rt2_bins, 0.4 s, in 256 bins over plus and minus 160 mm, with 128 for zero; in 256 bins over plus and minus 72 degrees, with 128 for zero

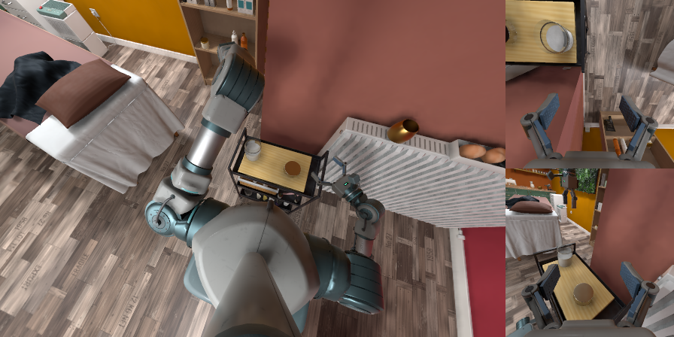R 371 -164 1128, 61 76 -20, 79 -59 18, 96. L 558 284 1128, 0 0 -100, 0 100 0, 96. Base. Camera 43 12 1747, 34 12 -93, 33 -94 -1

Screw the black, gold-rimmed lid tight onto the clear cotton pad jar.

0 128 128 128 128 128 128 0 128 128 128 128 128 128 0 139 112 133
